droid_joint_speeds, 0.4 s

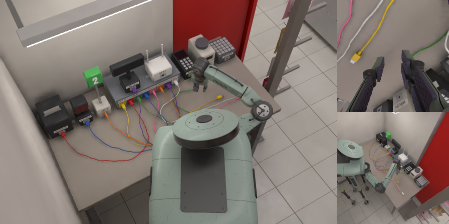R joints 65 106 -68 119 104 -98 79, 652 -25 91, 18 -7 -98, 35 94 0, 31. Torso joints 573. Base. Camera -577 99 1771, 54 2 -84, 3 -100 -1

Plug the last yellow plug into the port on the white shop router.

[0.17, 0.06, -0.06, -0.02, 0.01, 0.00, 0.45, 0.74, -0.004, 0.000, 0.000, 0.000]
